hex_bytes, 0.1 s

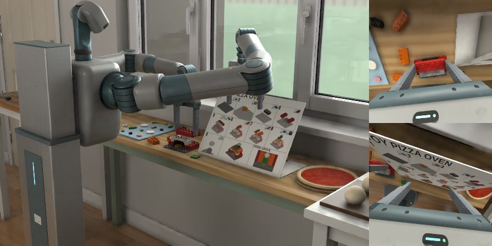R 235 450 1930, 0 100 0, 81 0 -59, 128. L 7 621 2133, 0 100 -1, 76 0 -65, 95. Base. Camera 692, 0 26 96, 100 0 0

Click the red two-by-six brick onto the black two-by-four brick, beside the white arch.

8008008008008008000007FA8008308008008005AA800800800
